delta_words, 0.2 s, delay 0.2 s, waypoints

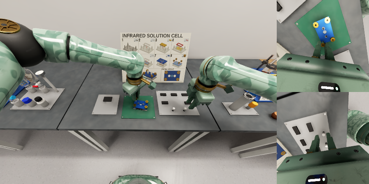R 254 393 266, 0 100 1, -1 1 -100, 24. L -14 405 317, 1 100 0, -70 1 -71, 14. Base. Head 1 49. Camera 461, 0 75 66, 100 0 0

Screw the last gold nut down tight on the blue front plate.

R away 1 tipnear 1 tipleft 1 L right 1 down 8 near 2 close 5 B500500500
